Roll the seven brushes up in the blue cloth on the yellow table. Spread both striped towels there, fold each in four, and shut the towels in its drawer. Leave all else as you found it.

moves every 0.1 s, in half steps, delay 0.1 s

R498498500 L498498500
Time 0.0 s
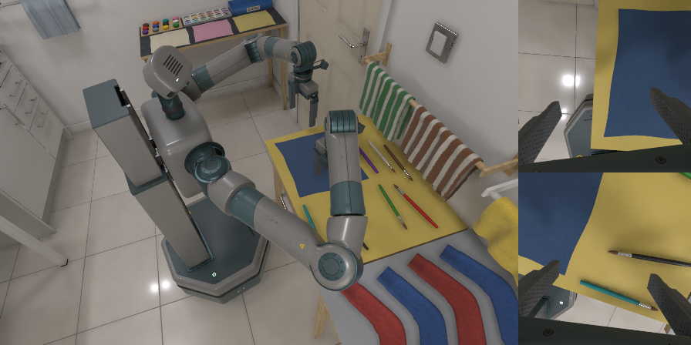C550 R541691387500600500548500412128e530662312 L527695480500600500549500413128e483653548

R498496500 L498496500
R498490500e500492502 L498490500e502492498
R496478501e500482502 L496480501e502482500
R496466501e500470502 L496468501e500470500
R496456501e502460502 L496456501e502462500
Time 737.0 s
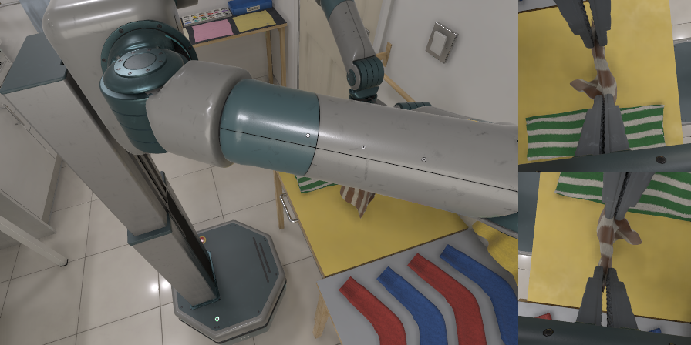C550 R567670375496599517596500528007e562560291 L561670396505598483404500472002e528560475

hold
hold
hold
hold
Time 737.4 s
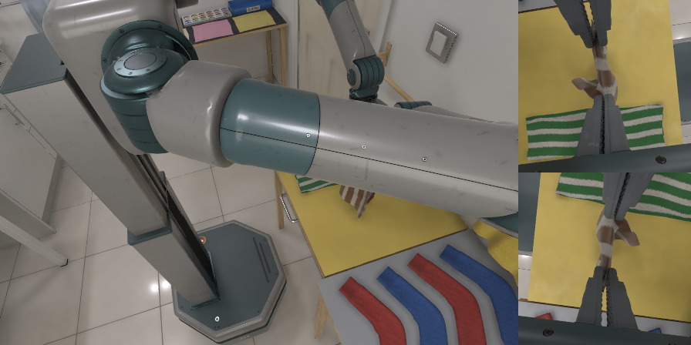C550 R567670375495599516596500528007e562560291 L561670396505598483404500472002e528560475

hold
hold
hold
hold
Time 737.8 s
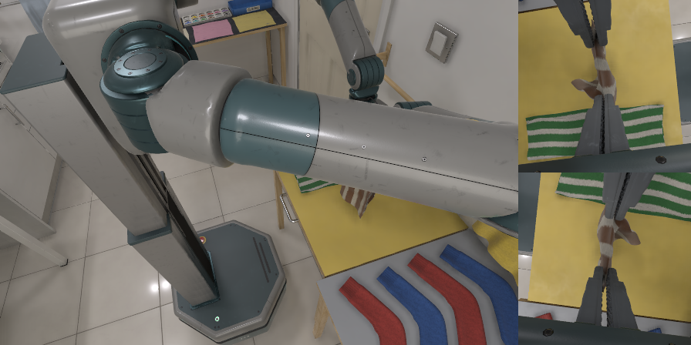C550 R567670375495599516596500529007e562560291 L561670396505598483404500472002e528560475

hold
R498510501e503504509 L495510503
R498520499e503508509 L495520503502500501500
R494528498 L493528502
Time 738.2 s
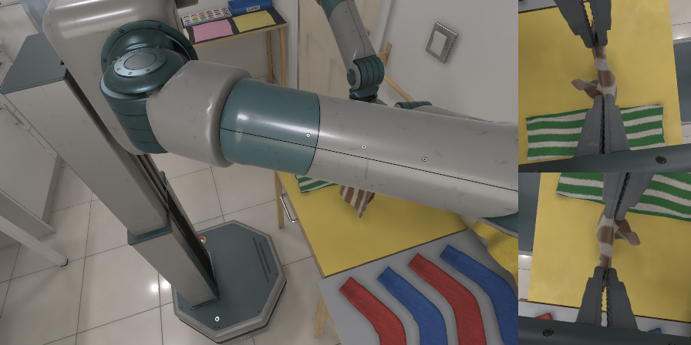C550 R567670375495599516596500529007e562560291 L561670396505598483404500472002e528560475

R490528497 L490528499
R482526497 L482526497
R475524494 L475524494
R467524492501500496500 L466522494501498496500
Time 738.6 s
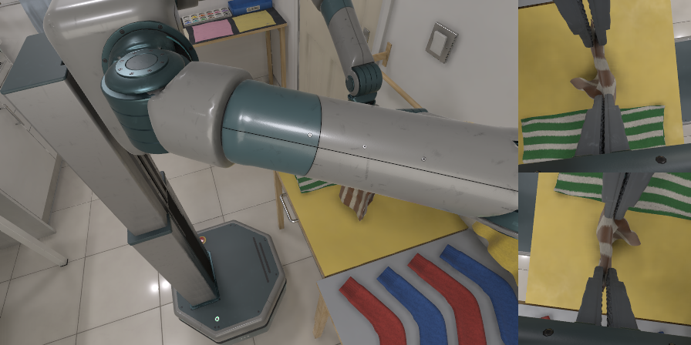C550 R566674375495599517596500529007e562562292 L560675396505599484404500472002e528563474

R459524490502500492500 L459524492502498492500
R452532487503500489500 L452532487503500489500e503516484
R444540485504500487500 L444542485504500487500e503522482
R439548486505500485500 L440548484505500485500
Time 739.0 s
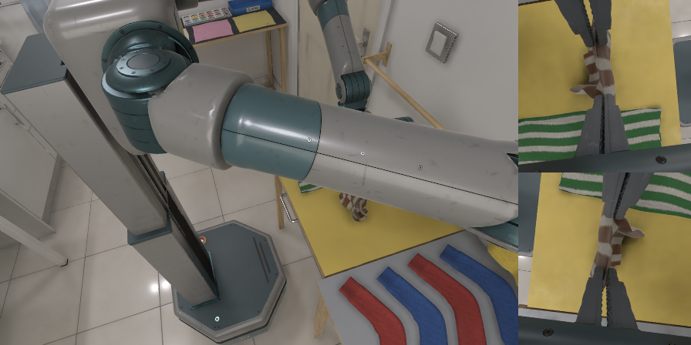C550 R561679373498598517596497528007e561566290 L554679395508598485404503471002e528565473

R438552485505500485500 L438552485505500485500
R438552485505500485500 L436552485505500485500
R436552485504500487500 L436552485502500486500
R436552485504500487500 L436554485502500486500
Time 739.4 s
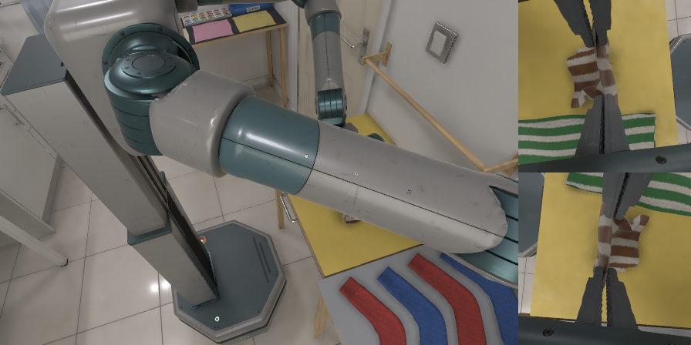C550 R552687370506598520595489528007e558575287 L545687392516598487405511471002e528571470

R436552483504500487500e470570483 L438552483504500487500
R436552483505502485500e467570484 L436554483505500485500
R436552483505502485500 L436552483505500485500e476590482
R436554483505500485500 L436554483505500485500e466604490
